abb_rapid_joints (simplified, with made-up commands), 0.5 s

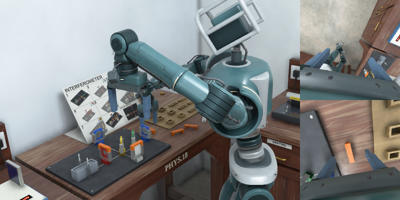R joints 51 69 -67 93 -104 77 57, 431 -420 896, 0 0 -100, -57 -82 0, 83. L joints 160 61 -127 94 -58 115 -89, 360 378 1329, 0 1 -100, 89 -46 0, 110. Torso joints 476. Base. Camera 137 1479 1824, 13 -91 -38, -99 -12 -7
T_ROB_R: MoveAbsJ [50.9,69.3,-66.9,92.8,-103.9,76.8,57.3], v10, fine, tool0;
T_ROB_R: g_MoveTo 83.0;
T_ROB_L: MoveAbsJ [160.0,60.9,-127.0,93.7,-58.3,114.9,-88.6], v10, fine, tool0;
T_ROB_L: g_MoveTo 110.0;
Set_torso [475.7];
Set_base [0.0,0.0,0.0];

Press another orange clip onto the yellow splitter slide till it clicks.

T_ROB_R: MoveAbsJ [50.9,69.3,-66.8,92.7,-103.8,76.9,57.3], v10, fine, tool0;
T_ROB_R: g_MoveTo 36.8;
Set_base [0.0,-0.2,0.0];
